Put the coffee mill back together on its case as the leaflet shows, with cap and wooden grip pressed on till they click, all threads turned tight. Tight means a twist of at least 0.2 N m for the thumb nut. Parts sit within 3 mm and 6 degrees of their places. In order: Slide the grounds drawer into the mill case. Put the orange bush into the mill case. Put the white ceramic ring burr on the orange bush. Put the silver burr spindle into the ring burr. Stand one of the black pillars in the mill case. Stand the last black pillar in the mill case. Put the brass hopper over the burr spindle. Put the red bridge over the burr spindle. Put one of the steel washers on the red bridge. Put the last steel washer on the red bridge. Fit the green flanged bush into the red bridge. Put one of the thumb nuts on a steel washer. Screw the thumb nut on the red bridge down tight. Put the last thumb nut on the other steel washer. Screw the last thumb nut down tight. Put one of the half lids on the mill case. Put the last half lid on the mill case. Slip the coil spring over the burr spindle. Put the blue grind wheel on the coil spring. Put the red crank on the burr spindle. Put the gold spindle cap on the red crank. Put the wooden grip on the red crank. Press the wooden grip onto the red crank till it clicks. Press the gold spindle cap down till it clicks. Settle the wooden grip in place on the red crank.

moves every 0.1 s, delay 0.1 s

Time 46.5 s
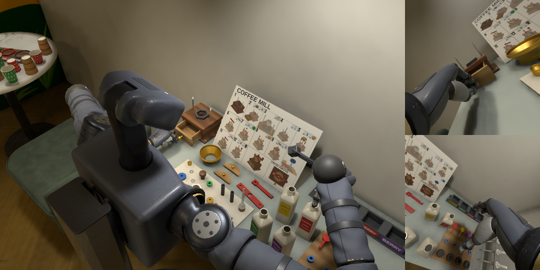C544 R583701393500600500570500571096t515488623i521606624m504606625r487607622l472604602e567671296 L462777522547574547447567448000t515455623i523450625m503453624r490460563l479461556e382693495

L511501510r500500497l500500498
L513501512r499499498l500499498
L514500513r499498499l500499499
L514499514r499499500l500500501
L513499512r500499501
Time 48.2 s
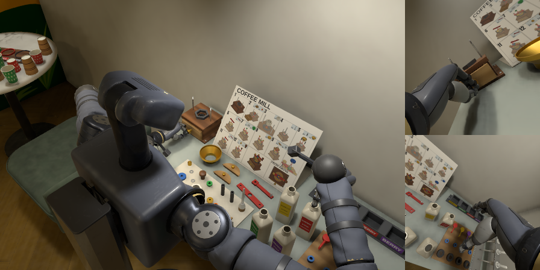C544 R583701393500600500570500571096t515488623i521606624m504606625r487607622l472604602e567671296 L473777533547574547448567447000t515459623i524450626m505451624r490459560l479460555e389696497

L493488493
L493479493
L494473495
L497476497i500502499
L499484498
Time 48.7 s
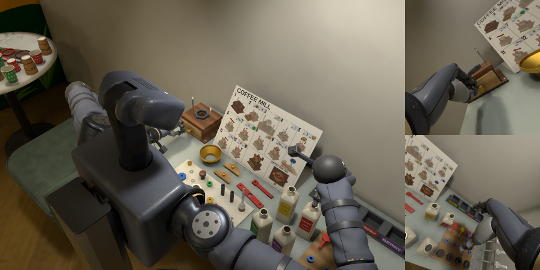C544 R583701393500600500570500571096t515488623i521606624m504606625r487607622l472604602e567671296 L470768530547574548448567448000t515458623i524450626m505451624r490459560l479460555e382691495

L500492500t499498500i499502499
hold
hold
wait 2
Lt499500500i500499500m500501499
Lt499511502i502486503m500506493r500500501
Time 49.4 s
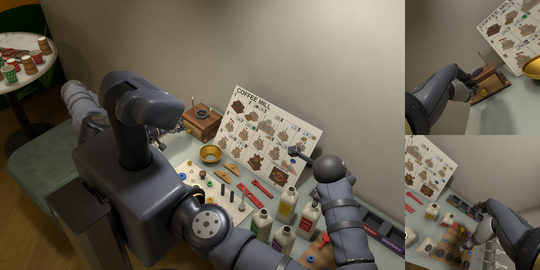C544 R583701393500600500570500571096t515488623i521606624m504606625r487607622l472604602e567671296 L470765529547574547448567448000t515458624i524450625m505451625r490459560l479460555e379688494

Lt499531504i500469504m499512475r500500502l500500501
Lt497543501i494455500m500508460l500500502
Lt500539498i493463497m500499461r500500502l501502503
Lt501527496i495477495m501495478r500500502l501502503
Lt502515497i495488496m501497493r500500502l500501502
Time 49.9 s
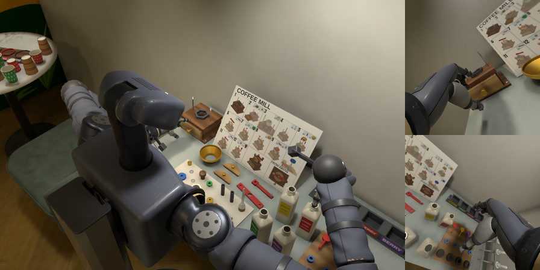C544 R583701393500600500570500571096t515488623i521606624m504606625r487607622l472604602e567671296 L470765529547574547448567448057t514502625i519402627m505459580r490459563l479461557e379688494

Lm501498496r500500502
Ll500499501
L500497498500501500500t500491501i499509501m500499498r500501502
L502491495499502501500t500484501i500512501
L505486487497505502500t500485501i500511500
